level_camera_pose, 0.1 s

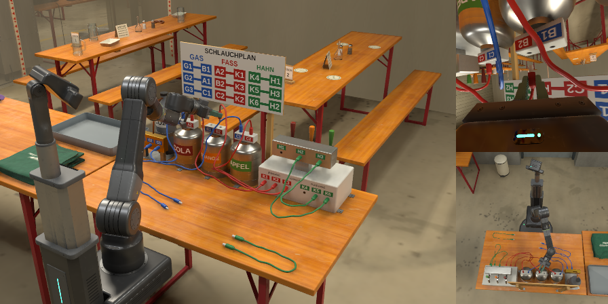R -48 808 2067, 78 43 45, -50 0 87, 15. Base. Camera 1099, 0 43 90, 100 1 0
R488702767578543545450500587015 B500500500

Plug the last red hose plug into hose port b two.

R489703767578543545450500587001
